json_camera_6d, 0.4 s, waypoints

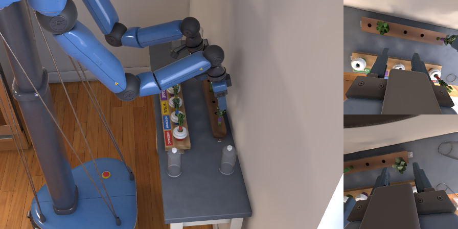R 191 -52 1633, 21 68 70, 9 70 -71, 54. L 124 -173 1730, 25 67 70, 9 70 -71, 53. Base. Camera 2147, 0 -71 -71
{"right": {"position": [0.191, -0.052, 1.633], "rotation": [0.974, -0.209, -0.082, 0.091, 0.700, -0.708], "gripper": 0.054}, "left": {"position": [0.124, -0.173, 1.730], "rotation": [0.963, -0.241, -0.118, 0.089, 0.702, -0.706], "gripper": 0.053}, "base": [0.000, 0.000, 0.000]}

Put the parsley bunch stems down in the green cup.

{"right": {"position": [0.194, -0.055, 1.637], "rotation": [0.974, -0.211, -0.083, 0.092, 0.703, -0.705], "gripper": 0.054}, "left": {"position": [0.176, -0.201, 1.786], "rotation": [0.958, -0.254, -0.132, 0.089, 0.703, -0.706], "gripper": 0.053}, "base": [0.000, 0.000, 0.000]}
